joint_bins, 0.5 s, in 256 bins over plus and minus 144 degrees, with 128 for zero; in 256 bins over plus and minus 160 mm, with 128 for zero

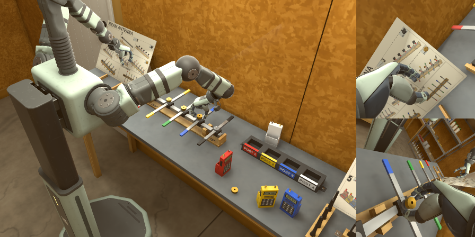R joints 114 21 -9 70 -55 -57 -92, 497 -257 94, 2 1 -100, -38 93 0, 36, tips 13 15 105, 20 64 105, 5 64 105, -8 34 55. L joints 148 17 -4 118 2 8 -17, 515 279 166, -1 0 -100, -100 -1 1, 37, tips 13 -14 104, 20 -64 106, 5 -64 105, -9 -34 56. Torso joints 782. Base. Camera -380 -960 1031, 55 53 -65, 68 -73 -2

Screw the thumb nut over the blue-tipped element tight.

118 122 135 109 117 100 110 78 128 133 128 128 123 128 128 123 128 128 128 128 128 128 128 128 128 128 128 115 128 128 128 128 128 128 128 128 128 128 128 128 128 128 128 128
